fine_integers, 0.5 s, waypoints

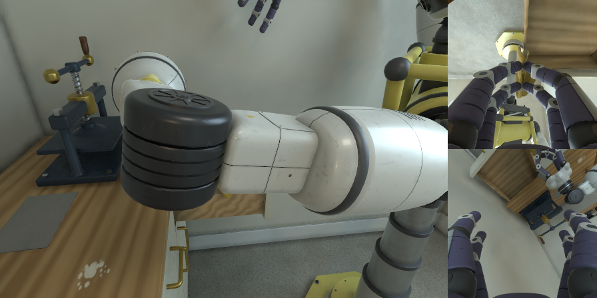R 654 87 1360, 39 42 -82, -20 91 37, 202, tips 29 -117 235, 29 116 235, -29 116 235, -29 -116 235. L 558 375 921, -39 -38 -84, 70 -71 0, 1, tips 29 14 235, 29 -12 236, -29 -14 233, -29 13 233. Camera 82 948 1350, 56 -69 -46, -78 -62 -1
65380,8680,136036,-1644,26396,5682,20170,2948,-11664,23463,2948,11646,23468,-2948,11647,23468,-2948,-11641,23470,55818,37474,92093,26140,10767,-7702,52,2934,1382,23548,2948,-1230,23593,-2948,-1409,23311,-2948,1265,23276

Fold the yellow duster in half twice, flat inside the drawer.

65371,8680,136034,-1646,26394,5678,20170,2948,-11659,23465,2948,11634,23473,-2948,11634,23473,-2948,-11634,23473,56955,36361,91692,26140,10768,-7705,6,2957,514,23206,2948,142,23035,-2948,-1001,23168,-2948,787,23085
